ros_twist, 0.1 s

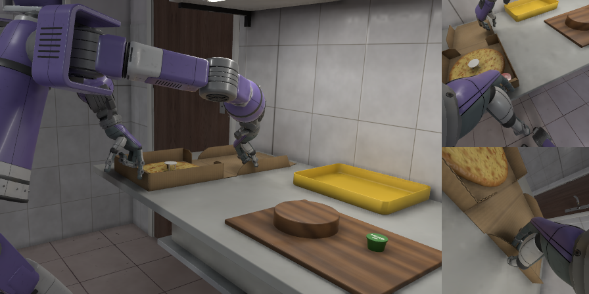R 666 -320 37, 37 -30 -88, 42 90 -14, 22, tips 15 28 125, 21 65 126, 4 65 125, -12 66 122. L 256 -115 62, -43 -16 -89, -85 41 34, 59, tips 15 4 125, 15 -97 125, 6 -44 74, -10 -40 66. Base. Camera -577 -917 381, 85 49 -21, 51 -86 3

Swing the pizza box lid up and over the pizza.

right_twist: {linear: {x: 0.001, y: 0.000, z: -0.010}, angular: {x: 0.00, y: 0.00, z: 0.00}}
right_gripper: {position: 0.023}
right_thumb: {thumb_x: 0.000, thumb_y: 0.000, thumb_z: 0.000}
right_index: {index_x: 0.000, index_y: 0.000, index_z: 0.000}
right_middle: {middle_x: 0.000, middle_y: 0.000, middle_z: 0.000}
right_ring: {ring_x: 0.000, ring_y: 0.000, ring_z: 0.000}
left_twist: {linear: {x: 0.007, y: 0.005, z: -0.004}, angular: {x: 0.00, y: 0.00, z: 0.00}}
left_gripper: {position: 0.059}
left_thumb: {thumb_x: 0.000, thumb_y: 0.000, thumb_z: 0.000}
left_index: {index_x: 0.000, index_y: 0.000, index_z: 0.000}
left_middle: {middle_x: 0.000, middle_y: 0.000, middle_z: 0.000}
left_ring: {ring_x: 0.000, ring_y: 0.000, ring_z: 0.000}
cmd_vel: {linear: {x: 0.000, y: 0.000}, angular: {z: 0.00}}
